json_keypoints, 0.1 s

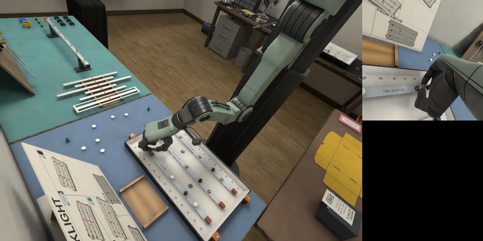R 568 -148 837, 2 -2 -100, 75 -67 3, 4, tips 22 38 128, 24 69 131, 8 52 85, -13 49 76. Base. Camera 917 105 1469, -63 -32 -70, -63 74 23
{"arm": {"points": [564.8, -145.4, 957.1, 558.8, -140.0, 836.8, 576.5, -155.8, 837.6], "thumb": [22.2, 38.0, 128.5], "index": [24.3, 69.4, 130.6], "middle": [8.3, 52.3, 85.2], "ring": [-13.2, 48.5, 75.8]}, "base": [0.0, 0.0, 0.000]}

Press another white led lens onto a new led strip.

{"arm": {"points": [571.0, -144.5, 945.0, 566.2, -140.1, 824.8, 581.8, -154.1, 825.4], "thumb": [22.8, 39.6, 127.6], "index": [25.1, 67.6, 129.6], "middle": [8.2, 52.3, 84.8], "ring": [-13.2, 49.5, 74.8]}, "base": [-0.2, 0.0, 0.000]}
